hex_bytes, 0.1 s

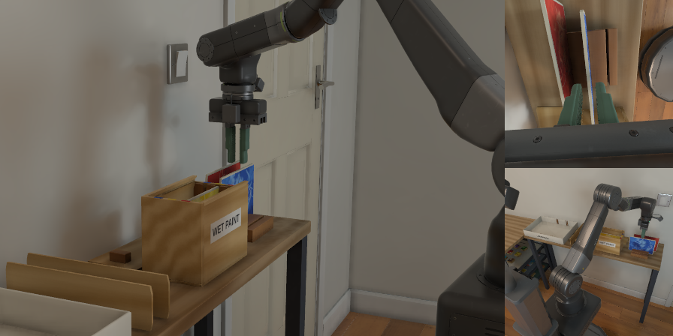R -26 299 1578, 1 100 0, 93 0 -38, 16. Camera 460, 0 20 98, 100 -2 0

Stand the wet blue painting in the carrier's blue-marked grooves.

8107F8863800800800DAA
